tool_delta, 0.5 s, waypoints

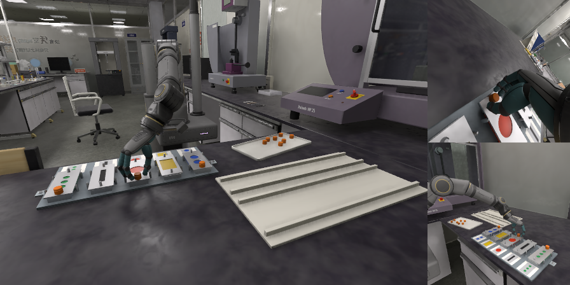R -200 274 513, -5 100 -4, -74 -6 -67, 25, tips 13 21 104, 18 58 105, 4 58 106. Base. Camera 1112, 0 35 94, 100 1 0

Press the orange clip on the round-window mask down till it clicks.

R500500501500500500496t500503500i500496500m500495499 B500500500
